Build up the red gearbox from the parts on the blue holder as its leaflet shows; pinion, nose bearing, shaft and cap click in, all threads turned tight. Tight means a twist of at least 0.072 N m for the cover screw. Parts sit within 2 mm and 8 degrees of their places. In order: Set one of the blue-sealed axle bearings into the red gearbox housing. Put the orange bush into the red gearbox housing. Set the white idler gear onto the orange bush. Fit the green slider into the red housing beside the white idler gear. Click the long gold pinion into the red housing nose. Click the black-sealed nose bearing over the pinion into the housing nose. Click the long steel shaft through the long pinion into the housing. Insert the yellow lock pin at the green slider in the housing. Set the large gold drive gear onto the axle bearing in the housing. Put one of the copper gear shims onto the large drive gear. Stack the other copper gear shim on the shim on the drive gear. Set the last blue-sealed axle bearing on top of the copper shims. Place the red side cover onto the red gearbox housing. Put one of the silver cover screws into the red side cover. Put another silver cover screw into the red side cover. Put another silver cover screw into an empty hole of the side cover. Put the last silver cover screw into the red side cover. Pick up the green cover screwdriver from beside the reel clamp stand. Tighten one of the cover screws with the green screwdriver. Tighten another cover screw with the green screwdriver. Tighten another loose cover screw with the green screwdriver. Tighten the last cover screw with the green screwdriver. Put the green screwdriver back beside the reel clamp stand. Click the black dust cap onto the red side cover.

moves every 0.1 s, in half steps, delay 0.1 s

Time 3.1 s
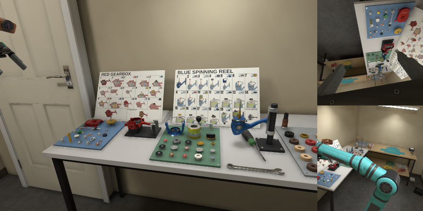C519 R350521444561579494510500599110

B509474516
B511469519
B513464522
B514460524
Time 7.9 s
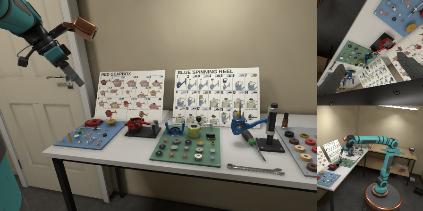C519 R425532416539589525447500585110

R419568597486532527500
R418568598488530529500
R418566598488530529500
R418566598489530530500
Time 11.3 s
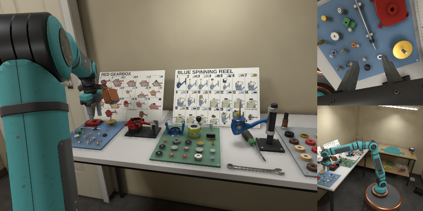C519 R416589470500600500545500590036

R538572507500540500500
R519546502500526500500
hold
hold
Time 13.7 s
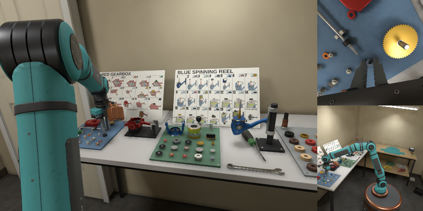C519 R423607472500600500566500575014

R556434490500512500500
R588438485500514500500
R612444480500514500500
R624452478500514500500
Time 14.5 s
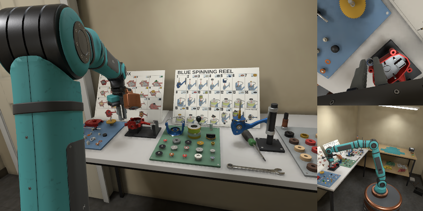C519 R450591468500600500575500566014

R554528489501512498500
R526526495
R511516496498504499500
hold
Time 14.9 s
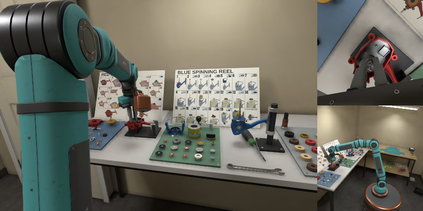C519 R461594466500600500580500560014

hold
R501498498
hold
R500498497502500501500
R500500497506500505500
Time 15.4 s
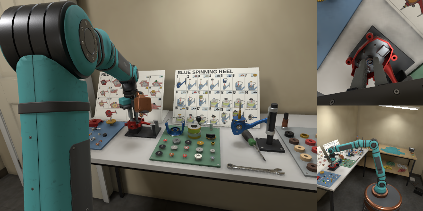C519 R462595466500600500580500559014

R500504497512500507500
R501506498517500511500
R502506497519500512500
R501508496513500510500
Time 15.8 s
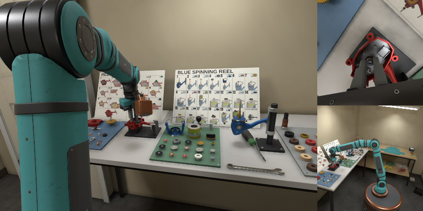C519 R461596466496600506580499559014

R500506497
R500506497
hold
R504500495
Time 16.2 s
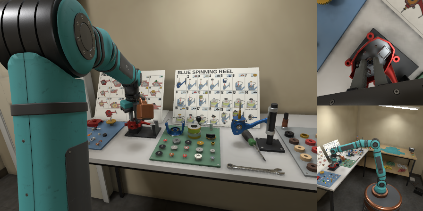C519 R461598466493599510580500559014

R505500494498500499500
R505500494489500491500
R504500495479500484500
R502502494478500486500
R500502497
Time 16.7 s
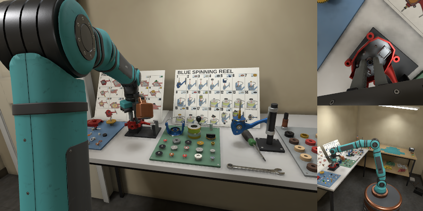C519 R461598465496600506581499559014

hold
R501500498
hold
hold
hold
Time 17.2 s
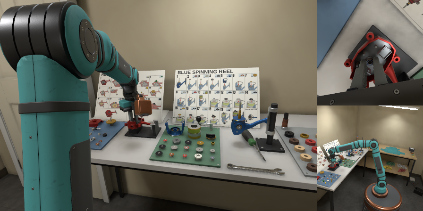C519 R462598465500600500581500559014

R501498498500500500510
R501498498500500500507
hold
hold
hold
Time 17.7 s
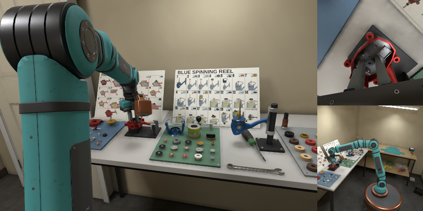C519 R462598465500600500581500559021

hold
R501490498
R500484500
R498484499
R498488499
hold
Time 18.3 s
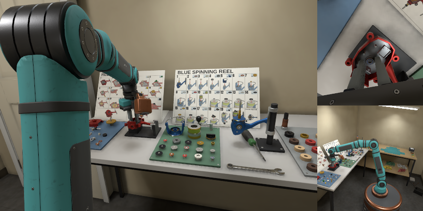C519 R461596465500600500581500559021

hold
R501496498500500500488
hold
hold
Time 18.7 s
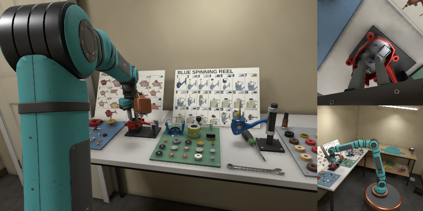C519 R461596465500600500581500559010

hold
R501502498
R501510498
R501516498
R501520498
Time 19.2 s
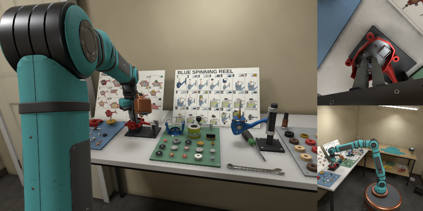C519 R461597465500600499581500559009

R502522497
R502530497
R502532497500500500500
hold
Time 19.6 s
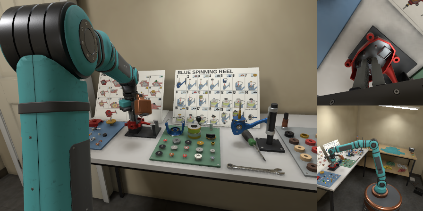C519 R461598466500600500581500559009

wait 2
R500516497
R500502497
R500496497
R501488496
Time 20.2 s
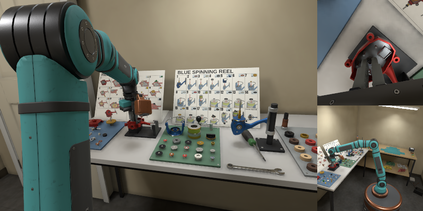C519 R461598466500600500581500559009

R502470497
R500450497500496500500
R495442496500480500500
R485450496500458500500
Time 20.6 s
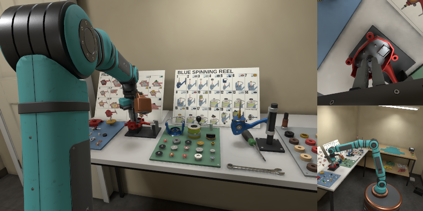C519 R462594465500600500580500560009

R460468496500434500500
R430486496500418500500
R400504495500410500500
R381516493500410500513
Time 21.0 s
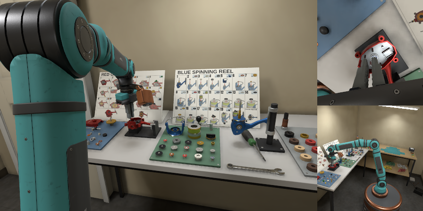C519 R456589465500600500559500581009

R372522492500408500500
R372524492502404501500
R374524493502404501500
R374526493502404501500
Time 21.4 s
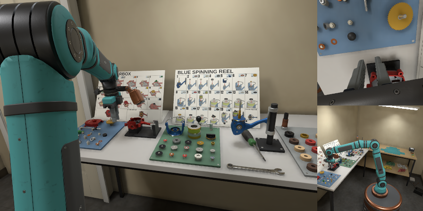C519 R437592465501600500512500599022

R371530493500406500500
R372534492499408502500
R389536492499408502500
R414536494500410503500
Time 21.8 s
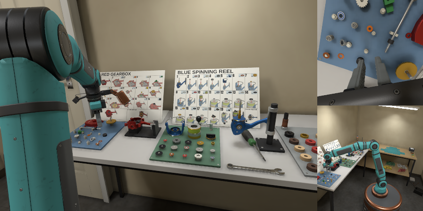C519 R416597464501600500460501592022

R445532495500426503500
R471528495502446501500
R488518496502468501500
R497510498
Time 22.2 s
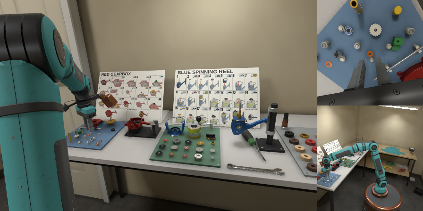C519 R405603464501600500425501567022

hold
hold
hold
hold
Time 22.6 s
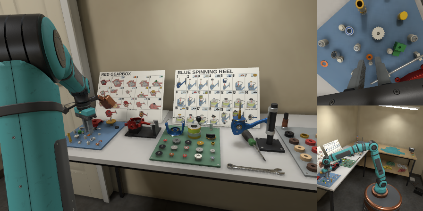C519 R405604464500600500421500561022

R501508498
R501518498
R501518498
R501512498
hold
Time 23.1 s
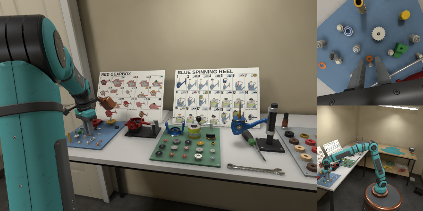C519 R405607464500600500421500561022

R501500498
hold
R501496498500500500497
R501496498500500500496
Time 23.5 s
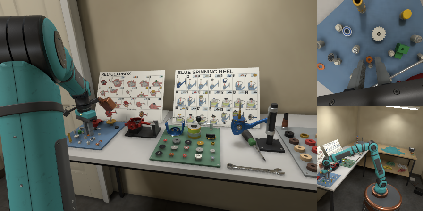C519 R405607464500600500421500561022

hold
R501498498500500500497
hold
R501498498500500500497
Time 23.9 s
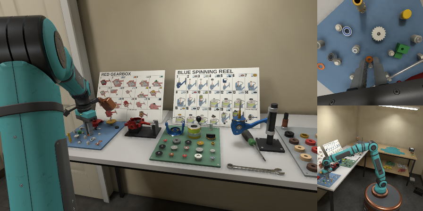C519 R405607464500600500421500561015

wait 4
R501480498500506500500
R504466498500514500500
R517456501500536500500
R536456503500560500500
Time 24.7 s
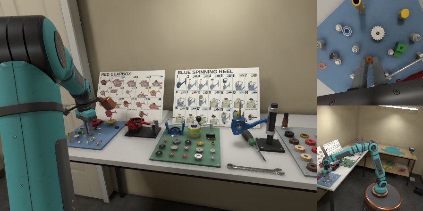C519 R405606464500600500423500563013

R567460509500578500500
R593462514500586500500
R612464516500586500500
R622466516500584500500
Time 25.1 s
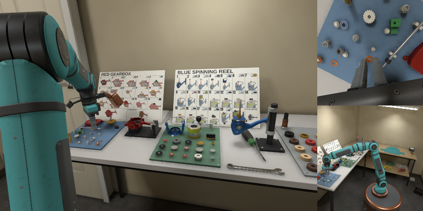C519 R413600465500600500451500587013

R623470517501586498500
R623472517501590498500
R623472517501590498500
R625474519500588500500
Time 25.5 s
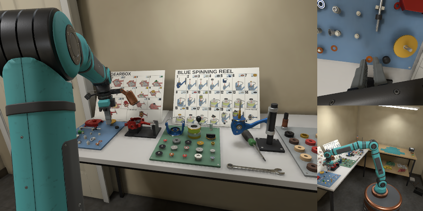C519 R432595468500600500497500600013

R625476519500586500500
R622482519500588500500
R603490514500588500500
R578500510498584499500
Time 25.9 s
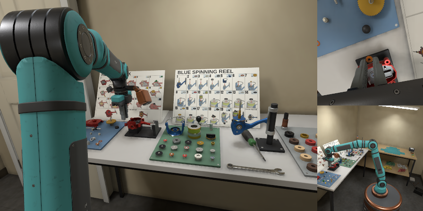C519 R452591471500600500544500590013

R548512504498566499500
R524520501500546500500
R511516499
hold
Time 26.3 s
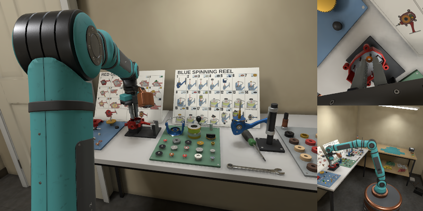C519 R462593473500600500576500565013

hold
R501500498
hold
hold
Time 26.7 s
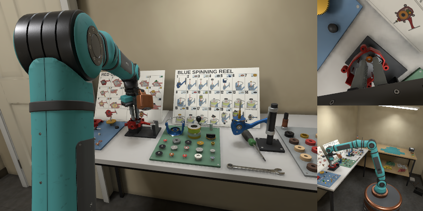C519 R462594473500600500579500562013

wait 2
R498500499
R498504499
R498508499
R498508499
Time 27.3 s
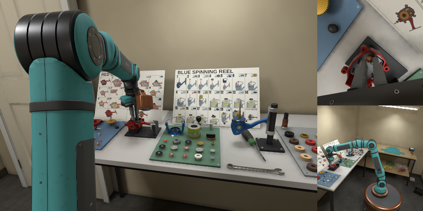C519 R462595473500600500579500562013

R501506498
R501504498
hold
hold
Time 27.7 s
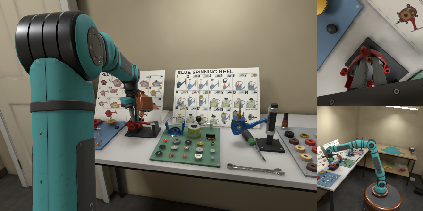C519 R462597473500600500579500562013

hold
R501498498500502500504
hold
hold
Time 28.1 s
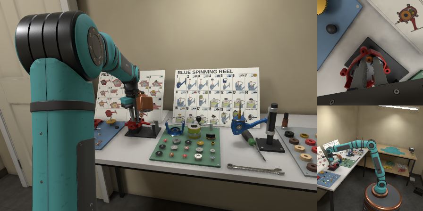C519 R462597473500600500579500562017

R500498497500500500500
hold
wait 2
R500476497
R495454496500498500500
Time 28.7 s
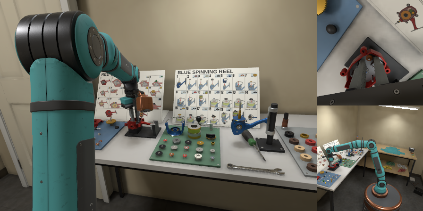C519 R462597473500600500579500561017

R467446490500490500500
R434454481500482500500
R395474472500478500500
R372492466500480500500
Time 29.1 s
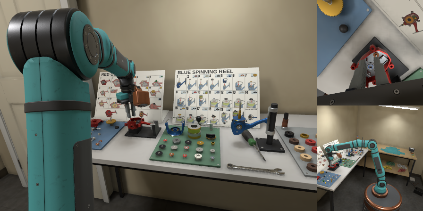C519 R456590471500600500575500566017

R359508463500480500500
R356516461500478500513
R354516462500476500500
R354516460502476501500
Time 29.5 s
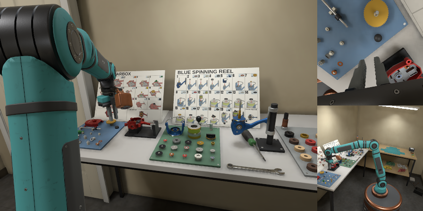C519 R434591466501600500567500574029

R354518460500478503500
R356518461500478503500
R357524462499480502500
R366528464499480502500
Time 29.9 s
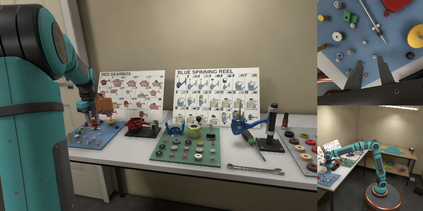C519 R410594461501600500557500582030

R394536470500480500500
R428538479500482500500
R461528488
R485516493
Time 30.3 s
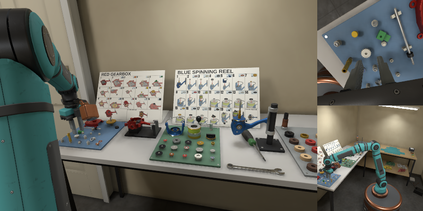C519 R394600457501600500548500587030

R495504496500496503500
hold
hold
R501498498500500500500
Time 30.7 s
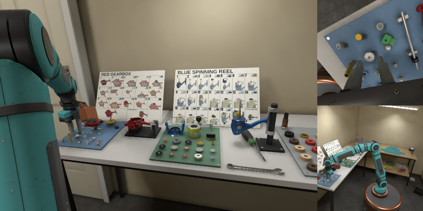C519 R392602456500600500546500589030

R501500498
R501510498
R502518497
R502518497
hold
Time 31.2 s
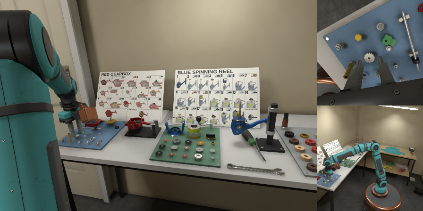C519 R392603456500600500547500589030

hold
hold
R501498498500500500497
hold
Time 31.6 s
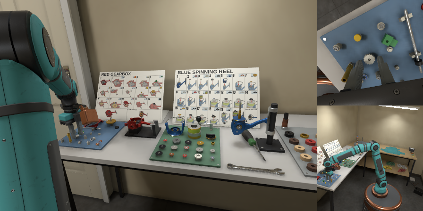C519 R393605456500600500547500589030

R501498498500500500497
hold
R501496498500500500497
hold
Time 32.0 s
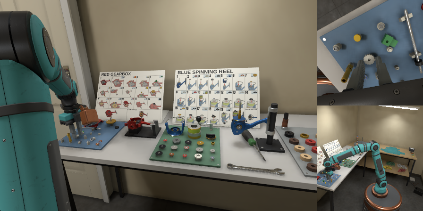C519 R393605456500600500547500589024

R501496498502500501497
hold
hold
R500496497500500500500
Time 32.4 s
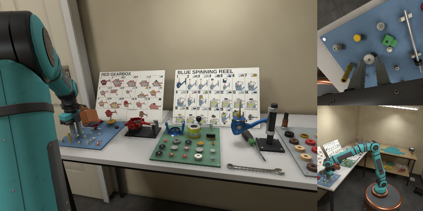C519 R393605456500600500547500589020

hold
hold
R501498498
hold
